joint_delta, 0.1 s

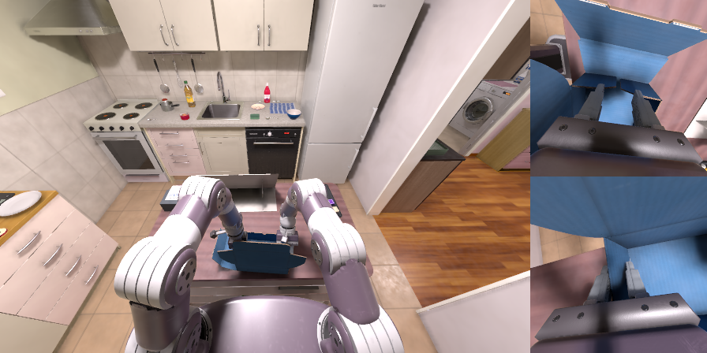R joints -12 63 17 80 9 53 9, 352 -99 932, -55 2 -83, 8 100 -3, 28. L joints -12 27 51 87 1 14 -83, 392 119 962, 1 -1 -100, 100 -7 1, 50. Torso joints 873. Base. Camera 20 1 1754, 73 0 -69, -1 -100 0

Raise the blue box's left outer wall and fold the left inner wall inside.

R504512501493484500507490 L500507500496501503500501 T498 B500500500
